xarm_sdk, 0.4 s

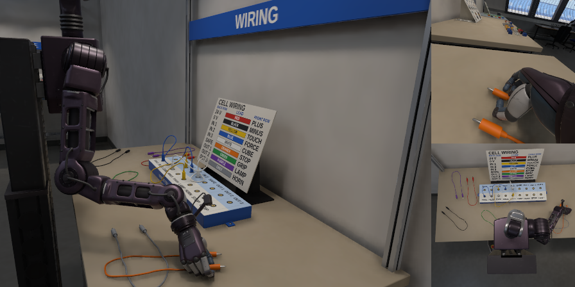R 292 -532 -2, 47 -20 -86, -39 -92 0, 11, tips 15 22 90, 14 57 91, 5 36 62, -8 34 56, -18 33 50. Base. Camera -1 -1114 481, 43 87 -25, 90 -44 3
arm.set_servo_cartesian([292.5, -532.0, -1.8, 179.8, -31.1, -22.6])
arm.set_gripper_position(120)
arm.move_thumb(14.7, 22.4, 90.3)
arm.move_index(14.5, 56.5, 91.4)
arm.move_middle(5.2, 36.4, 62.1)
arm.move_ring(-8.2, 33.8, 55.6)
arm.move_little(-17.8, 32.7, 50.1)
base.move(0.0, 0.0, 0.0)

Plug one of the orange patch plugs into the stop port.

arm.set_servo_cartesian([293.0, -532.0, -4.8, 179.9, -30.9, -22.7])
arm.set_gripper_position(85)
arm.move_thumb(14.8, 26.4, 90.2)
arm.move_index(15.5, 52.5, 91.2)
arm.move_middle(5.2, 36.9, 62.5)
arm.move_ring(-8.2, 33.8, 55.8)
arm.move_little(-17.3, 32.7, 49.8)
base.move(0.0, -0.1, 0.0)
